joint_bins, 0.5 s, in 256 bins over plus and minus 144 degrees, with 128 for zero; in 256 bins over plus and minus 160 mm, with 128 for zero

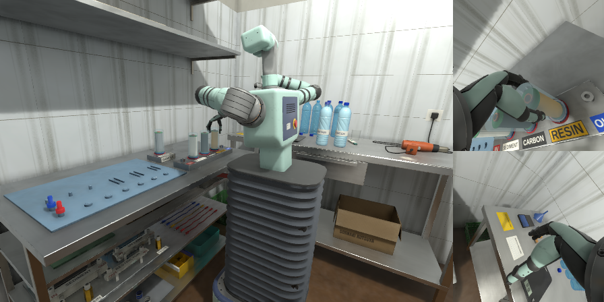R joints 110 139 -80 136 -140 119 -145, 269 -506 313, 0 0 -100, 50 -87 1, 81, tips 13 -10 103, 18 89 104, 3 90 105. L joints 110 -3 -83 67 102 -111 146, 446 -195 152, 0 0 -100, -96 -27 0, 50, tips 13 -7 105, 21 -70 105, 5 -71 105. Torso joints 254. Base. Camera -303 924 393, 49 -83 -26, -86 -52 3

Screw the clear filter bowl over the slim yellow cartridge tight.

128 128 128 128 128 128 128 255 128 128 128 128 128 128 128 128 128 120 139 132 142 110 151 87 113 128 128 128 128 128 128 128 128 128 128 128 128 128
